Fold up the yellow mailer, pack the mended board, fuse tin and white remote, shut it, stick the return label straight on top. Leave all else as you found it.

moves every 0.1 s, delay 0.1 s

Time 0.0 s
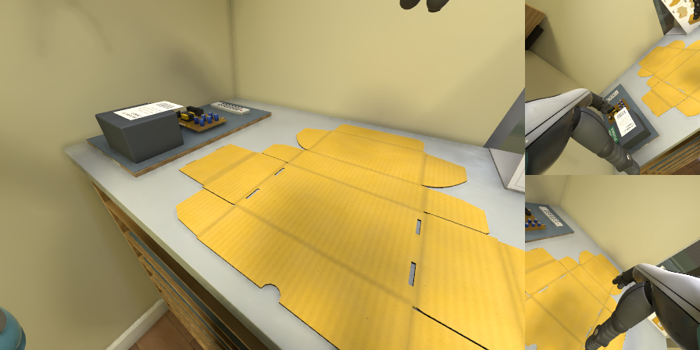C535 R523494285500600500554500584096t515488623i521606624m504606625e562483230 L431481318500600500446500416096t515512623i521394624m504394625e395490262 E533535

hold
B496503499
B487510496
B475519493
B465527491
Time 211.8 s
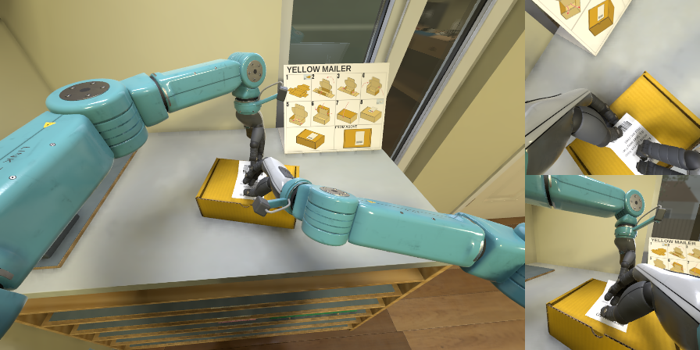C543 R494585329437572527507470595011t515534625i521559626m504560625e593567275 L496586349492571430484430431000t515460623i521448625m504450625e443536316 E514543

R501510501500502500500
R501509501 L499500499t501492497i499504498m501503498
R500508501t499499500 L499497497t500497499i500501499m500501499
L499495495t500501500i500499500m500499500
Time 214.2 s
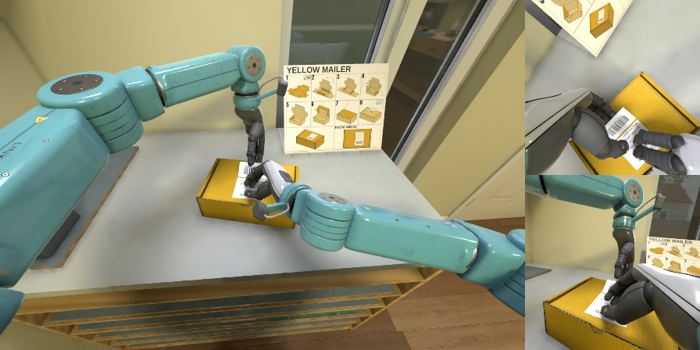C543 R494587330437572530509468594009t515535624i521559626m504560626e593570274 L496582348492571430485430431044t515483624i521424625m504424625e442534316 E514543

L499497497m500492500
Lm500497500
Rt496494501 Lm500502500
hold
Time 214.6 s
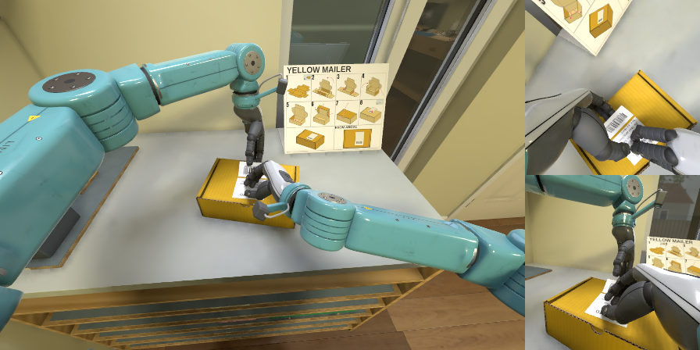C543 R494587330437571530509469595009t515536624i521559626m504560626e593570274 L496581347492571430485430431055t515487624i521419625m504415625e441534316 E514543

Rt496493501
Rm500499500
hold
Rt496493501
Rt496492501 L500501501
hold
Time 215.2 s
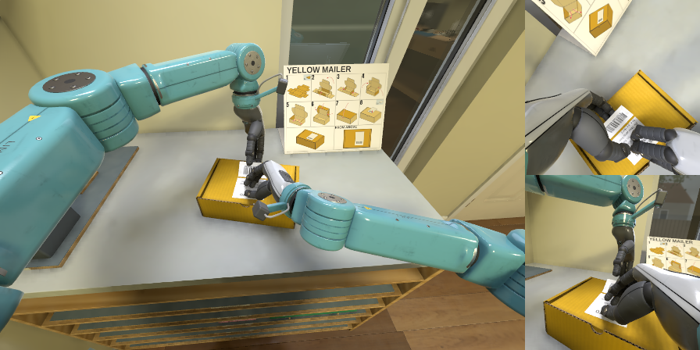C543 R494587330437571530509469595009t515535624i521559626m504560626e593570274 L496581347492571430485430431054t515488624i521419625m504418625e441534316 E514543

Rm500499500
hold
Rt496492502
L501501502
L501500504
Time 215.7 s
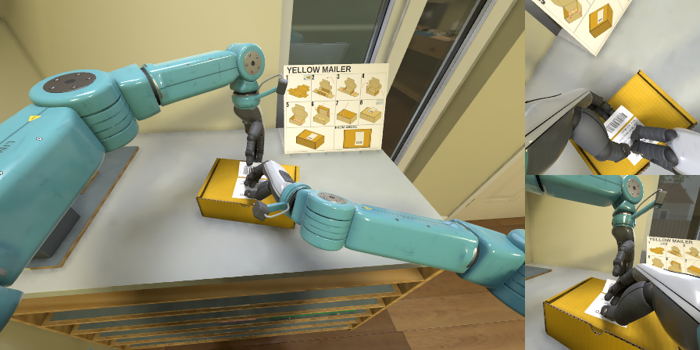C543 R494587330437572530509469595009t515535624i521559626m504559625e593570274 L496581347492571430485430431054t515488624i521419625m504418625e441534316 E514543

L500500506
Rm500499499 L500500507
Rt495491502 L501501507
L501501506
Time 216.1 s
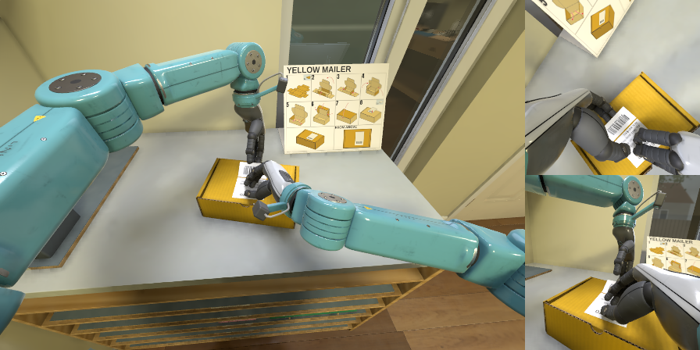C543 R494587330437572530509469595009t515535624i521559626m504560626e593570274 L496581349492571430485430431054t515488624i521419625m504418625e443534316 E514543

L500501506
Rt494490501 L500500507
L501500507
Rt494489501 L501500506
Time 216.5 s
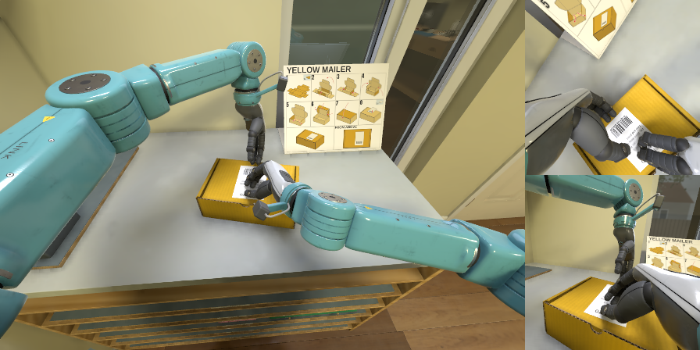C543 R494588330437572529509469595008t516536625i521559626m504559625e593570274 L496581351492571430485429431054t515488624i521419625m504418625e446534316 E514543

hold
Rm500500501
hold
Rt493489501
R499504500m500501501 L496500501
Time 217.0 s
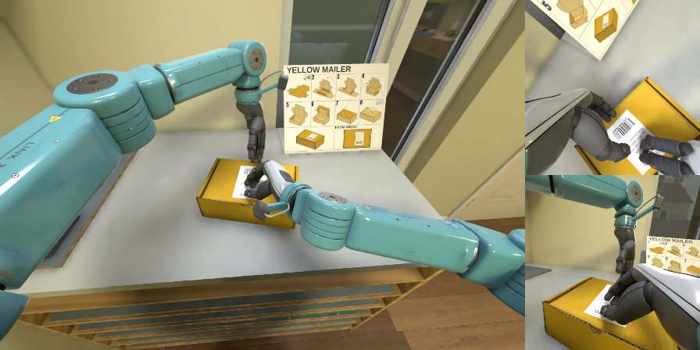C543 R494588330437572530509469595009t516535624i521559626m504558625e593570274 L496581352492571430485429431054t515488624i521419625m504418625e448534316 E514543

R499496500 L487498503
R500490504498500500500t493487501i500503500m500505501 L477494505
R502490515497500501500t495489501m500504500 L468491506
R504492525496501501500t501497500i500505500m500505500e498485507 L462489504t500503500i500497500m500498500
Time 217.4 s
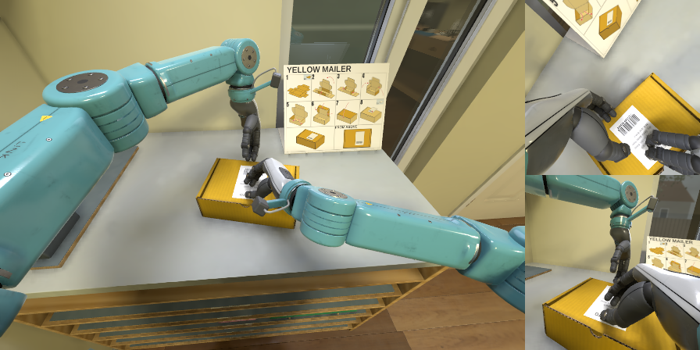C543 R494586330437572529509470595018t511526625i521559626m504560626e593568275 L491580353492571430485430431054t515488624i521419625m504418625e444533316 E514543

R506497529495501501500t505504500i500504500e498485507 L459485497
R505500526495501502500t506506499i500504500m500503500e497490505 L459481490t500504500i500496500m500496500e458489492
R503506518497500502500i500502500 L459479485t501504500i500496500m500496500
R502512509498500501500 L460478483
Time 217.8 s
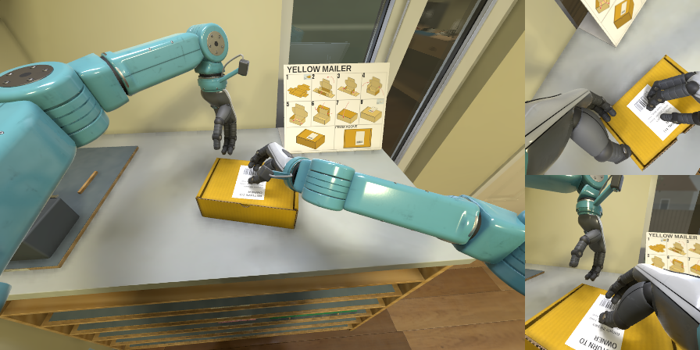C543 R496584341436573524511477597024t513525625i521565625m504565626e592562277 L474573352492571430484430430059t515490624i521416625m504416625e428530313 E514543

R501515503 L460478483t500505500i500495500m500495500
R500512501 L463480484t500503500i500497500m500497500
R500510500 L471484488t500505500i500496500m500495500
R500506500 L480490493m500497500
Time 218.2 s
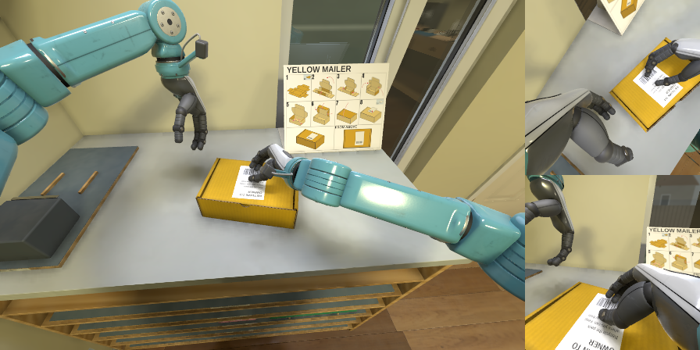C543 R496587344435572523511478597022t516528624i521566626m505566625e591564277 L458564345492571430484430430069t515495624i521411625m504411625e412527308 E514543

R500497501t498499500 L491496497
R504487500t498494500i500505500m499505500
R514476496e514482498 L500500500
R527472492t500496500m500504500e525479492
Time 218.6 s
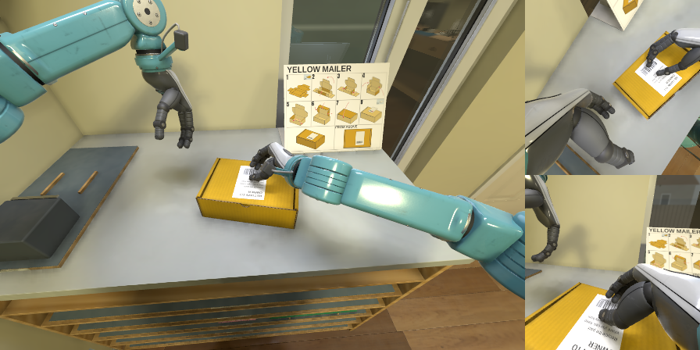C543 R497585344435573523511479597024t515527624i521566626m504567625e592563277 L453562342492571430484430431074t515498624i521409625m504408625e408527305 E514543

R538475490t500493500i500507500m500507500e535481484
R545479488t500496500i500504500m500503500e539483478
R547480487t500492500i500508500m500508500e540483473
R547480487t500498500i500502500m500502500e536483471
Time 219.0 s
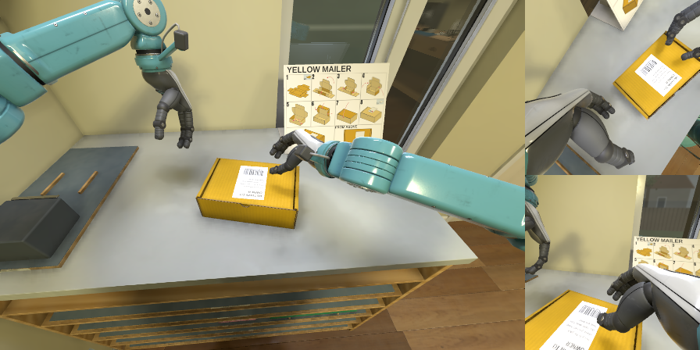C543 R512574340435573523511479597039t515520624i521574626m504574625e605555271 L452561342492571430484429431074t515498624i521409625m504408625e408527305 E514543

R546480487t500493500i500507500m500507500e534483468
R543482488t500497500i500502500m500502500e530484468
R535485491t500492500i500507500m500507500
R524490494t501489500i500511500m500511500
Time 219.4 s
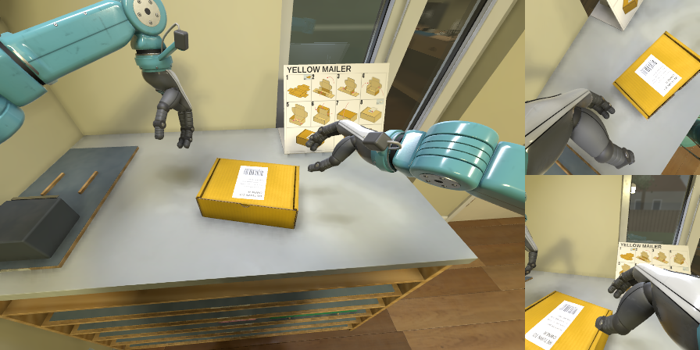C543 R531566334435572523511479597050t515514624i521580626m504580625e620548258 L452561342492571430484430431074t515498624i521409625m504408625e408527305 E514543

R511495497t501484500i500516500m500516500
R503499499t500486500i500514500m500514500
Rt500491500
hold
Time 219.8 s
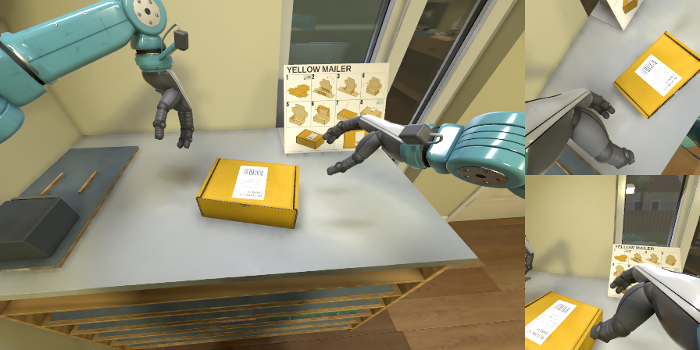C543 R538563333435573523511479597080t515500624i521595626m504594626e624546253 L452561342492571430485429431074t515498624i521409625m504408625e408527305 E514543

hold
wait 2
L500499500
hold
hold
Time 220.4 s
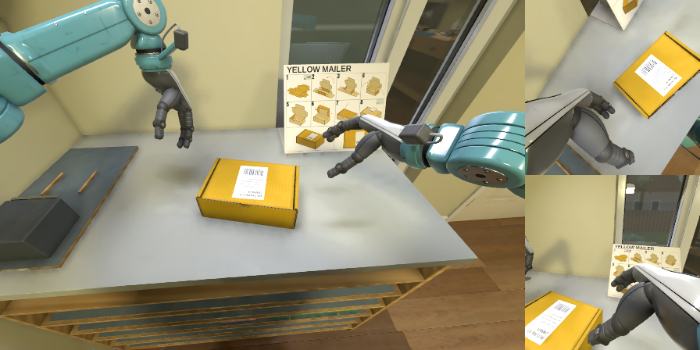C543 R538563333435573523511479597087t515496624i521598626m504598625e623546253 L452561342492571430485430431074t515498624i521409625m504408625e408527305 E514543

hold
hold
hold
hold
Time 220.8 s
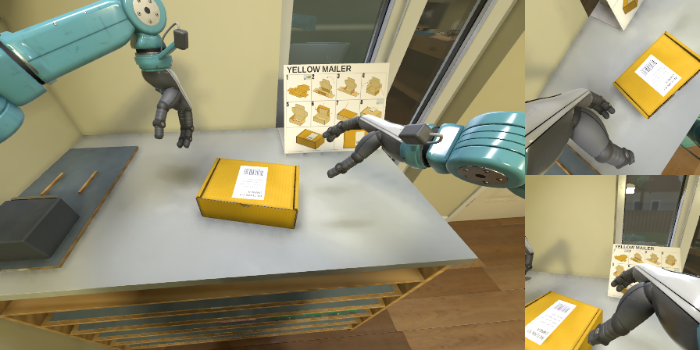C543 R538563333435573523511479597087t515496624i521598626m504598625e623546253 L452561342492571430485430431074t515498624i521409625m504408625e408527305 E514543

hold
hold
hold
hold
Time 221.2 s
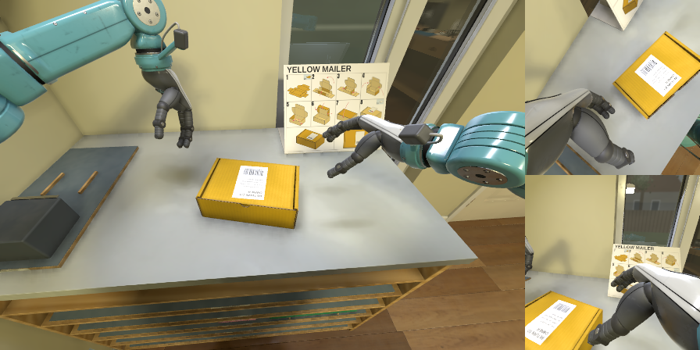C543 R538563333435573523511479597087t515496624i521598626m504598625e623546253 L452561342492571430485430431074t515498624i521409625m504408625e408527305 E514543

done
